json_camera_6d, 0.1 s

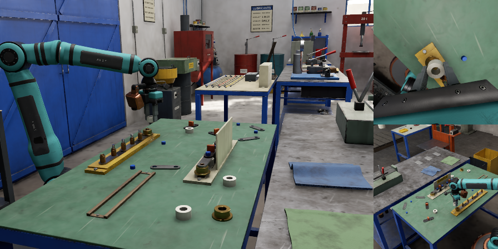R -158 -29 1532, 2 97 25, 77 14 -62, 38. Base. Camera 429, -2 -97 -24
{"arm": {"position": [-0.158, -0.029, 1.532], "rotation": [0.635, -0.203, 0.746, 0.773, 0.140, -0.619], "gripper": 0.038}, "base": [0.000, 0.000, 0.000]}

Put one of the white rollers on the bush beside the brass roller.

{"arm": {"position": [-0.192, -0.022, 1.477], "rotation": [0.718, -0.180, 0.673, 0.696, 0.155, -0.701], "gripper": 0.028}, "base": [0.000, 0.000, 0.000]}
